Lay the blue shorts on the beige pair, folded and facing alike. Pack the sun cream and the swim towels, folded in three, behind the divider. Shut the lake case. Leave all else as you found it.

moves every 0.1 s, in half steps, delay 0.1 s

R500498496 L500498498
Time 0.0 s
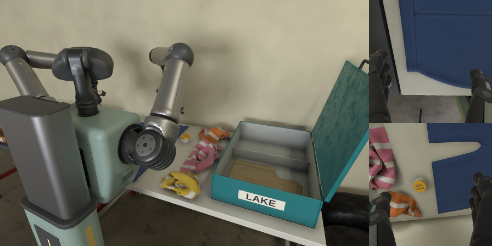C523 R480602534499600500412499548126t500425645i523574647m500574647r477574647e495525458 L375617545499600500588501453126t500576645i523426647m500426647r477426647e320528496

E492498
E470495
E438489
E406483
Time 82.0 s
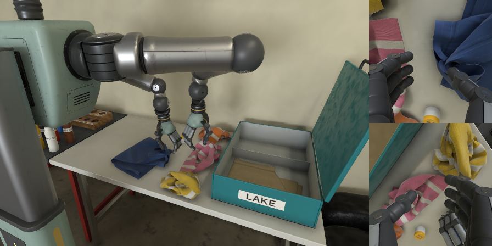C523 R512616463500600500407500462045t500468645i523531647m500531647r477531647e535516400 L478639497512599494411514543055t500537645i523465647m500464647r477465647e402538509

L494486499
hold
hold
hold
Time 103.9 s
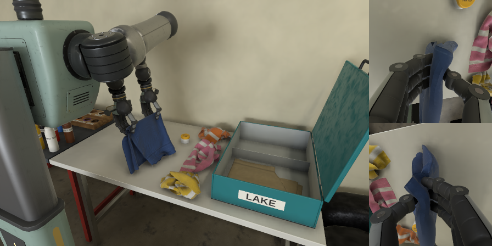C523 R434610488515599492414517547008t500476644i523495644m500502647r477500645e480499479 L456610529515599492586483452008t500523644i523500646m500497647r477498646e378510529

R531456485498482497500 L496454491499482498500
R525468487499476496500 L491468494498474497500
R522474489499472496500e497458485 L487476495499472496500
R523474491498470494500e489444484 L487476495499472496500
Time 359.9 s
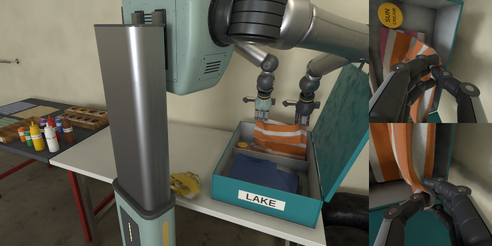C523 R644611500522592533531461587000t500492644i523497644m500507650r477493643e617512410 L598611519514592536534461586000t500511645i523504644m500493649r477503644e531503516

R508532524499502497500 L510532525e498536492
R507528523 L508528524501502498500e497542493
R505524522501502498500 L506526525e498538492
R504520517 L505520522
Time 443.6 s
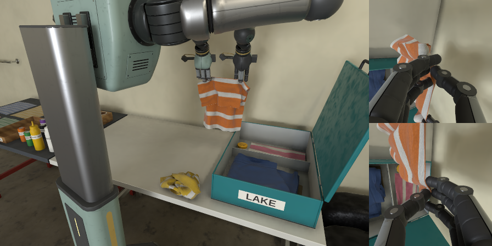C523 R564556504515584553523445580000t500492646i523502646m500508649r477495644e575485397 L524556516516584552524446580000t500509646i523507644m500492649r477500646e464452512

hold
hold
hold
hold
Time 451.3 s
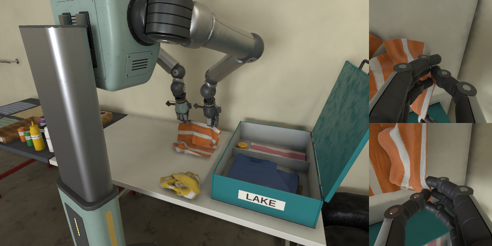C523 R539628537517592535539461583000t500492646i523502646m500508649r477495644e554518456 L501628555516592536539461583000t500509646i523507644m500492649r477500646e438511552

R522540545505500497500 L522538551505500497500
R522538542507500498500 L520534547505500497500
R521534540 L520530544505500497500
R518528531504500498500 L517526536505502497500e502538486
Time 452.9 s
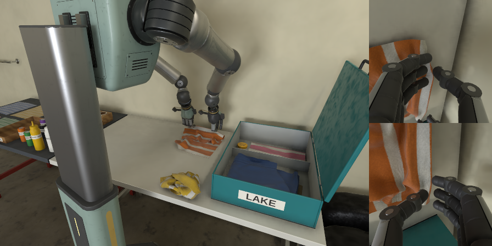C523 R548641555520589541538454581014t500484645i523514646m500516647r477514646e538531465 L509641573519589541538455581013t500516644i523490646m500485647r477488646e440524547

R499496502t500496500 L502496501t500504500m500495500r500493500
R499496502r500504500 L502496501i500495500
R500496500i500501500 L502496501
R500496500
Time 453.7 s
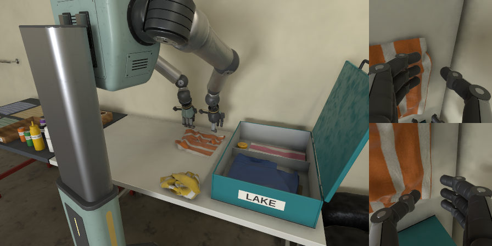C523 R549641556520589541538455581032t500475645i523524647m500524647r477524646e537531466 L510641575519589541538455581031t500525645i523476647m500476646r477476646e441524547

hold
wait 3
R501496498 L501500498
hold
hold
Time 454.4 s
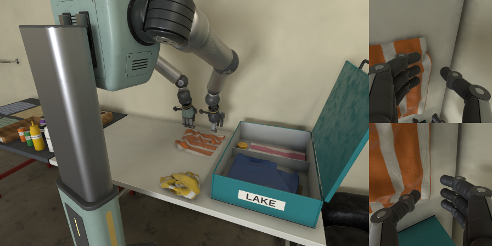C523 R549641556520589541538454581032t500475645i523524647m500524647r477524646e537531466 L510641575519589541538455581031t500525645i523476647m500476646r477476646e441524547

hold
R495480490499500502500 L495480493499500502500
R492460485496500502500e523468498 L490460487496500502500
R490446478495500503500e531456498 L489446480496500502500
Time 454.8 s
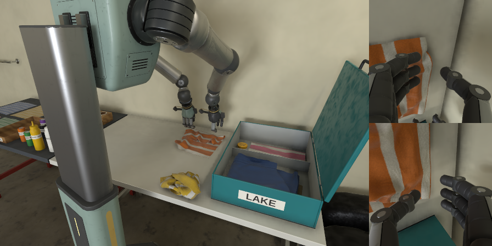C523 R549639556519589541538455581032t500475645i523524647m500524647r477524646e538530465 L510640574519590540538455581031t500525645i523476647m500476646r477476646e441523547

R486444470492500503500 L482444472493500505500
R480456456488500505500 L477458456489500506500
R472478441485500508500 L472480444483500507500
R468492436482500508500 L466494439482500508500
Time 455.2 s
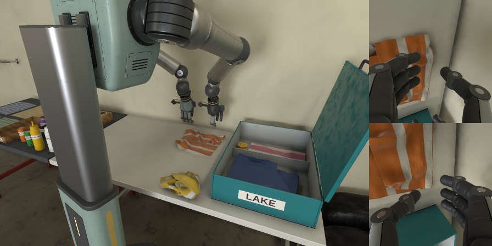C523 R545629549517592535539461583032t500475645i523524647m500524647r477524646e546520463 L506629568517592535539461583031t500525645i523476647m500476646r477476646e436516552

R470500434482500508500e512494489 L466500439484500510500
R468502433482500508500e511494491 L465504436482502508500
R470502434482502508500e509496489 L465504436482502508500
R468502433482502508500e508500491 L464502435482500508500
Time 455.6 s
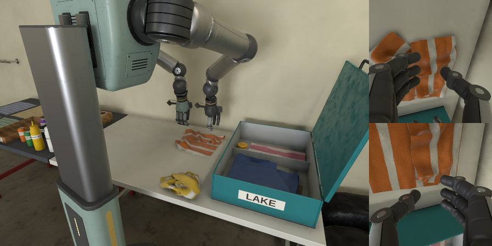C523 R539629535511597523541475587032t500475645i523524647m500524647r477524646e551518459 L499629554511597523542475587031t500525645i523476647m500476646r477476646e433515554

R468502433482500508500e508500491 L465502436482500508500
R470502437483500507500e505500494 L468502439485502508500
R475502444486502507500 L470502445486500507500
R478502452488502505500 L474502454488500505500
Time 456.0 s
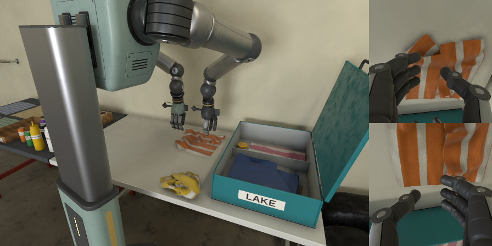C523 R532629520505599510543488589032t500475645i523524647m500524647r477524646e553518456 L492630540505599510544488589031t500525645i523476647m500476646r477476646e431517554

R482500463490500505500 L480502465490500505500e504500498
R489498480495500503500 L490500481e508498497
hold
R500500497 L500498497499500502500
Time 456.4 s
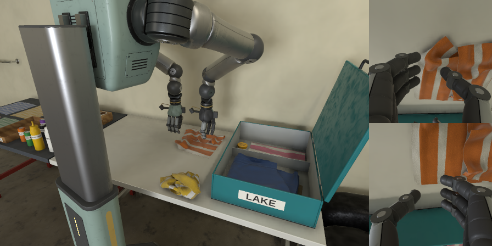C523 R528630513502600504544496590032t500475645i523524647m500524647r477524646e555518454 L488630532502600504544496590031t500525645i523476647m500476646r477476646e431517554

hold
L498498499
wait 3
R498500499
hold
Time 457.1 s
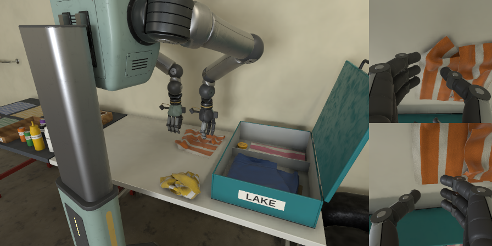C523 R528630512502600503544496590032t500475645i523524647m500524647r477524646e554518454 L488630532501600503544497590031t500525645i523476647m500476646r477476646e431517554

hold
R498498499
hold
R498502499 L498502499500504500500
R497508497 L500510503500512500500
R495516496500498500500 L500516506499520502500
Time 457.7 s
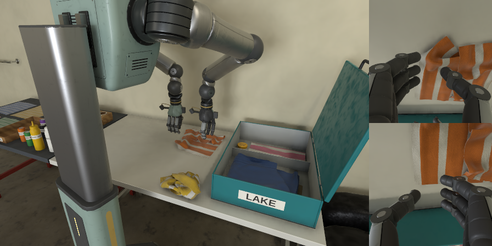C523 R528630513502600503544496590032t500475645i523524647m500524647r477524646e554519455 L488630532501600503545497589031t500525645i523476647m500476647r477476646e431517554

R495522496 L502520507499524502500
R494524495 L501524508499528502500
R493524496500500500500 L499526507499528502500
R493526496 L502526507497528500500
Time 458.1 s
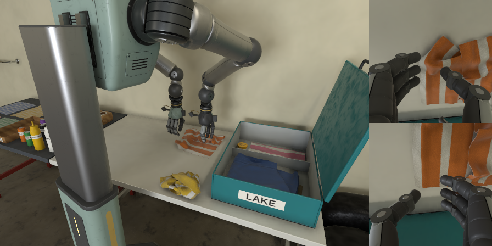C523 R527635512502600503544496590032t500475645i523524647m500524647r477524646e553522455 L488635534500600502560498580031t500525645i523476647m500476646r477476646e433518553

R494526495 L501528508499530502500
R497526495500498500500 L499526510497530503500
R494526495 L501526508497530503500
R495528496 L502528507499526502500
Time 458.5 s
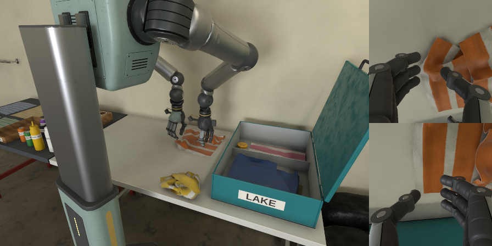C523 R526641511501600503543497590032t500475645i523524647m500524647r477524646e551526455 L488642536499600500576501564031t500525645i523476647m500476647r477476646e436520551

R494532495499500502500 L500530506500522500500
R495536496e480518511 L502534504500516500500e507530485
R497540497 L499538502e502538483
R497536497 L498536499e506534481
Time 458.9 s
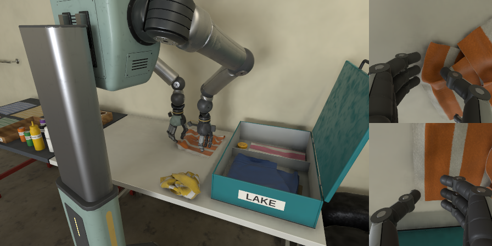C523 R525649511501600502543498590032t500475645i523524647m500524647r477524646e547530457 L489649538498600499586502550031t500525645i523476647m500476647r477476646e438525548

R498530496 L500530500500500500500
R498520499 L498520499
hold
R500508497501500498500 Lt500502501
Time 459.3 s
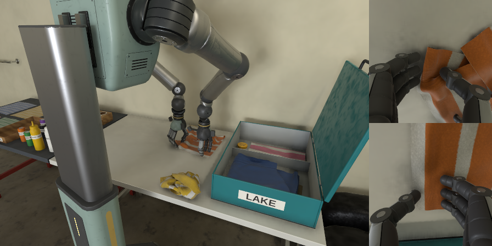C523 R525655511500600502543498590031t500475644i523524647m500524647r477524646e544533458 L489655538498600499587502550030t500524644i523476647m500476647r477476646e439530545

Rt500499501
Lt500502501
Rt500502501i500496500m500496500r500497500 Lt500499501i500503500m500503500r500503500
Rt500503501i500495500m500495500r500495500 L497506497t500497501i500505500m500505500r500505500
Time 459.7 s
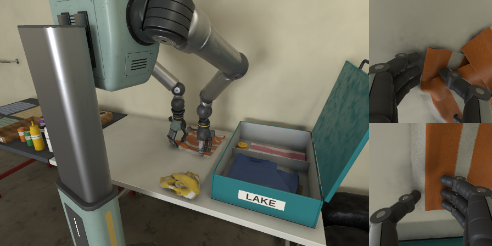C523 R525655511501600502542498591031t500475644i523524647m500524647r477524646e544533458 L489655538498600499587502550030t500524644i523476646m500476646r477476646e439530545

Ri500495500m500495500
Rt500503501i500495500m500495500r500496500 Lt500496501i500505500m500505500r500505500
Rt500498501i500495500m500495500r500496500 Lt500496500i500505500m500505500r500505500
Ri500495500m500495500r500496500 Lt500496500i500505500m500505500
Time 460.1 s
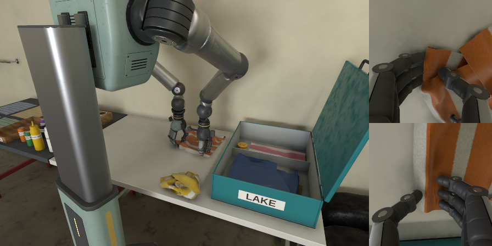C523 R525655511501600502542498591023t500478644i523518647m500518647r477519646e544533458 L489655539499600499587501550023t500522645i523481647m500481646r477481646e439530545

Ri500495500m500495500r500496500 Lt500495500i500505500m500505500r500505500
Ri500495500m500495500r500496500 Li500505500m500505500r500505500
Ri500495500m500495500r500496501 Li500505500m500505500r500505500
Ri500495500m500495500r500496501 Lt500495500i500505500m500505500r500505500
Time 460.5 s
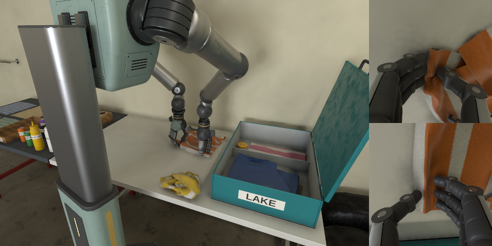C523 R525655511501600502542498591018t500477644i523513647m500513647r477515646e544533458 L490655539499600499587501550015t500520645i523487647m500487647r477487647e439530545

Ri500495500m500495500r500495500 Li500505500m500505500r500505500
Ri500494500m500495500r500494500 Lt500495500i500505500m500505500r500505500
Ri500494500m500495500r500495500 Lt500495500i500505500m500505500r500505500
Ri500494500m500495500r500495500 Lt500495500i500505500m500505500r500505500
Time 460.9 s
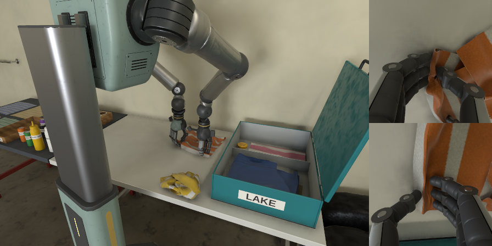C523 R525655511501600502542498591013t500477644i523507647m500507647r477509647e544533458 L490655539499600499587501550007t500517645i523493647m500492647r477492647e439530545

Ri500494500m500494500r500495500 L493508496t500495500i500505500m500506500r500505500
Rr500495500 Lt500495500i500505500m500506500r500505500
Rr500495500 Lt500495500r500505500
Rt500504499i500498499m500498499r500498499 Lt500494499
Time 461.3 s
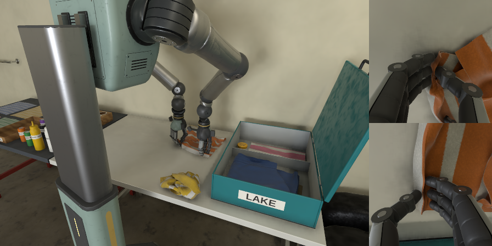C523 R525655511501600502542498591007t500477644i523501647m500501647r477503647e544533458 L490655538499600499587502550001t500515646i523498647m500496648r477497647e439530545

Rt500509498i500496498m500496498r500497498 Lt500497499m500503499r500501500
Rt500513496i500494497m500494497r500496497 Lt500492497i500503498m500506497r500503498
Lt500488495i500506497m500508496r500505497
Ri500496498r500497499 Lt500484494i500507497m500510496r500506497
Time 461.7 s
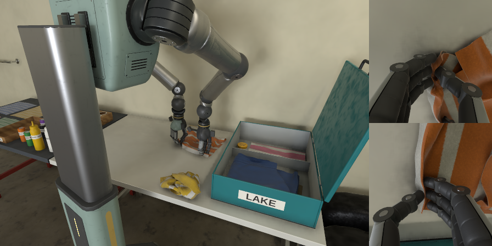C523 R525655511501600502542498591000t500482643i523497645m500499646r477499644e544534458 L490655538498600499587502550001t500515646i523501646m500496648r477501646e439530545

Lt500485494
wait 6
L493508496
hold
R501504498 L493506496
hold
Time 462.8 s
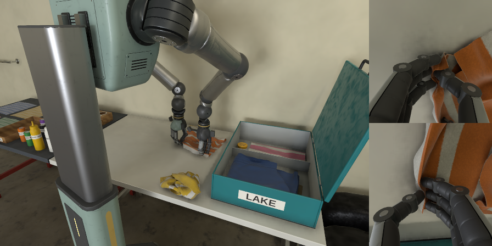C523 R525655511501600502542498591000t500482643i523495644m500500646r477497644e544534458 L489655538498600499587502550000t500514645i523507644m500496648r477505644e439530545

hold
R501502498 L494504498
hold
Rm500494498
Rt500508498
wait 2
R503488500501502498500t500509498r500499500 L493490496501494498500
R506474502503504497500t500509497 L494476495503486497500
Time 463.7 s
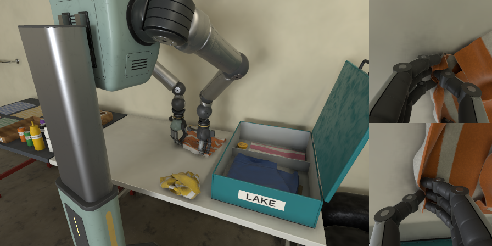C523 R525655511501600502543497590000t500482643i523495644m500500646r477497644e544533458 L489655538498600499586502550000t500514645i523507644m500496648r477505644e439530545

R505460507504506498500m500493497 L498460499504482495500m500512495
R505452507507506498500t500509497r500499500 L497452497504478495500
R508446509505506497500r500499500 L495446496504476495500
R508446509505506497500 L497446495505476497500
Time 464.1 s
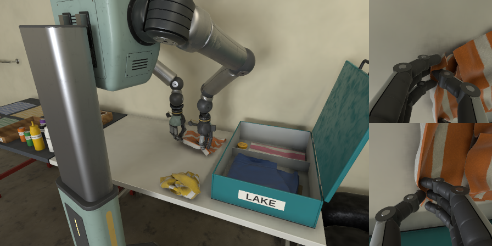C523 R527646513503600506546493588000t500484644i523495644m500501647r477496644e549529455 L489646538501600502578498563000t500512645i523507644m500494649r477505644e434526550

R508444512507506495500r500499500e517466499 L498446499507476495500
R508444512507504495500e517464499 L502444504507476492500
R511436518510500495500t500509497e520462496 L503438508509480492500
R513432519512496495500 L504434511512484492500
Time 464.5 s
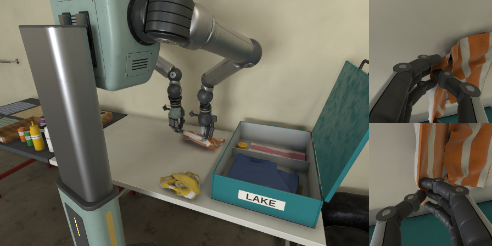C523 R529634516506599511549487586000t500484644i523495644m500502647r477495644e553522454 L489634539505600508565491575000t500512645i523507644m500494649r477505644e429520554

R514428520514496493500r500499500 L505430515513484490500
R514430520512496492500 L508430515513484490500
R514430523514496493500 L507430517513484490500
R514432523514494493500e514460493 L507432517513486490500e503460505
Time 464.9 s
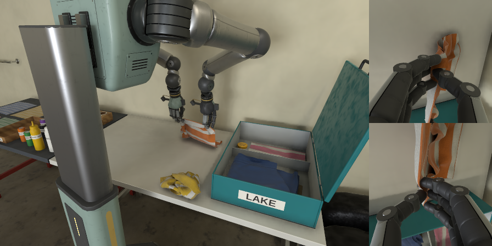C523 R532618521511597521545476586000t500485644i523495644m500502647r477494644e558514451 L491618542511598519555478581000t500512645i523507644m500494649r477505644e426513557

R514432523512494492500e512458495 L507432519515484492500
R514430523512496492500e511462494 L507432519515484492500
R514432523514496493500e511464491 L509430521513486490500
R515432526514498493500 L510430522513490490500e507452501
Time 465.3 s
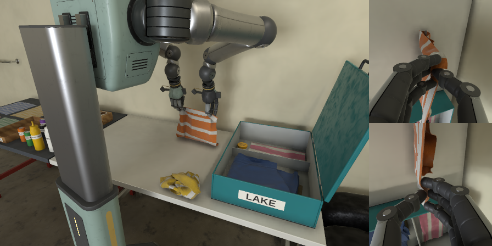C523 R535603527515594531541465585000t500485644i523495644m500502647r477494644e561505449 L493603547515594531543466584000t500512645i523507644m500494649r477505644e427504559

R515432526514498493500 L510434525515494492500e514442499
R515432526514500493500 L512434526514498493500e508442497
R515434529514500493500 L512432529514500493500e507440495
R515436531514500493500 L514434530515500495500r500502499e507442492
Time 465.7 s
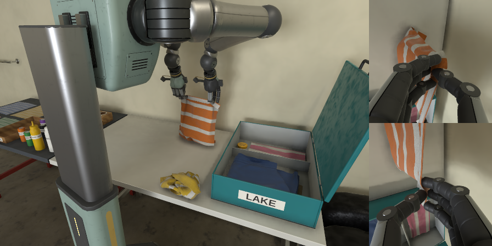C523 R539588534519589541538455581000t500485644i523496644m500502647r477494644e563497447 L496588553520589541538455581000t500512645i523507644m500494649r477505644e428492559

R514434530514500493500 L514434530514500496500e504452493
R515434529514500493500 L514436530512500495500e503448490
R514434530514500493500 L512436532514500493500e503442487
R514436530514500493500 L512434532514500493500e499454489
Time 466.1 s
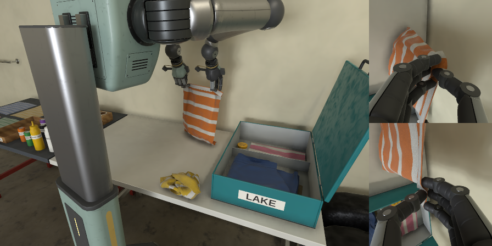C523 R542574541523583550536445575000t500485644i523496644m500502647r477494644e564491446 L500574561523584550536445576000t500512645i523507644m500494649r477505644e428479557

R517438533514500493500 L515436534514500493500e495468493
R518440537514500493500 L517440538514500493500
R518446537512500495500 L517448538514500493500
R518454537510500495500 L517454538512498495500
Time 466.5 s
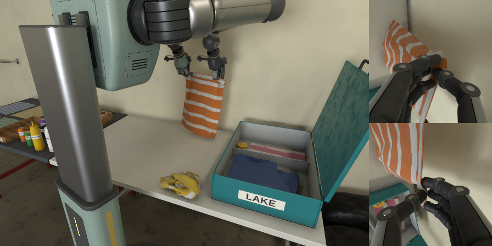C523 R546560549527577558533436569000t500485644i523496644m500502648r477494644e563486446 L504561569527577558533436569000t500512645i523507644m500494649r477505644e427470555

R515462531510500495500 L514462533510498495500
R510470522508500497500 L509470523507500495500
R505482510 L504480511504500498500
R500494500501498498500
